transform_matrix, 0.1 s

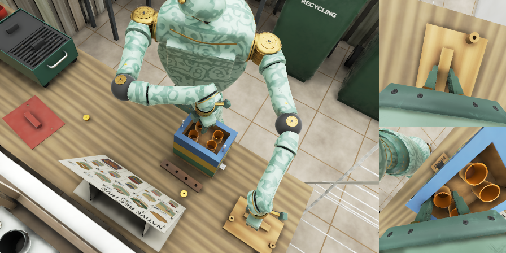R 401 65 185, 0 -1 -100, 76 64 0, 47. L 678 367 35, 9 24 -97, 94 -34 0, 25. Base. Camera 940 78 1175, -47 -5 -88, -22 97 7
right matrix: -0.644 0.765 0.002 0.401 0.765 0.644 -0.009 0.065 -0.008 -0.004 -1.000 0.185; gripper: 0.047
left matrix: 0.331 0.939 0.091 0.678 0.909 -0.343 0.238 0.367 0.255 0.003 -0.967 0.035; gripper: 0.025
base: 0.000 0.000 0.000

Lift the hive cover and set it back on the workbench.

right matrix: -0.644 0.765 0.001 0.401 0.765 0.644 -0.010 0.065 -0.008 -0.006 -1.000 0.195
left matrix: 0.330 0.939 0.090 0.678 0.909 -0.343 0.238 0.367 0.255 0.003 -0.967 0.036; gripper: 0.000
